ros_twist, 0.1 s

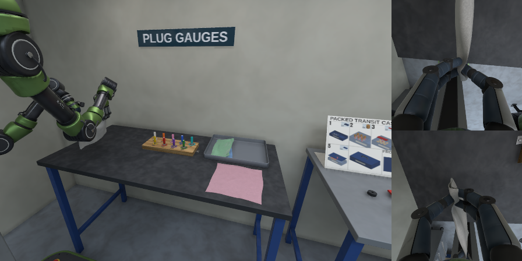R 604 -11 206, 10 11 -99, 1 -99 -11, 0, tips 0 -12 144, 12 3 145, -12 1 145. L 409 -9 207, 6 0 -100, 0 -100 0, 0, tips 0 14 145, 12 1 146, -12 0 146. Base. Camera -300 -891 577, 89 26 -38, 28 -96 1

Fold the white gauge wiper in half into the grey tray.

right_twist: {linear: {x: 0.000, y: 0.000, z: 0.000}, angular: {x: 0.00, y: 0.00, z: 0.00}}
right_gripper: {position: 0.000}
right_thumb: {thumb_x: 0.000, thumb_y: 0.000, thumb_z: 0.000}
right_index: {index_x: 0.000, index_y: 0.000, index_z: 0.000}
right_middle: {middle_x: 0.000, middle_y: 0.000, middle_z: 0.000}
left_twist: {linear: {x: 0.000, y: 0.000, z: 0.000}, angular: {x: 0.00, y: 0.00, z: 0.00}}
left_gripper: {position: 0.000}
left_thumb: {thumb_x: 0.000, thumb_y: 0.000, thumb_z: 0.000}
left_index: {index_x: 0.000, index_y: 0.000, index_z: 0.000}
left_middle: {middle_x: 0.000, middle_y: 0.000, middle_z: 0.000}
cmd_vel: {linear: {x: 0.000, y: 0.000}, angular: {z: 0.00}}
